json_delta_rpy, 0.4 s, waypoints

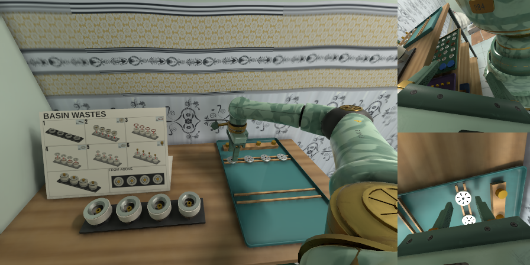R 461 -531 50, 0 0 -100, 79 -61 0, 52. L 272 37 -18, -35 -82 -45, -53 57 -63, 110. Base. Head -43 33. Camera 170 -61 503, 61 -57 -54, -68 -73 0

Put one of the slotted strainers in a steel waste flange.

{"right": {"position": {"x": 0.6, "y": 1.0, "z": -23.1}, "rotation": {"roll": -0.1, "pitch": 0.0, "yaw": 0.1}}, "left": {"position": {"x": 0.3, "y": 0.1, "z": 0.1}, "rotation": {"roll": -0.2, "pitch": -0.7, "yaw": -0.3}}, "base": {"forward": 0.1, "left": -0.1, "turn_left": 0.0}}
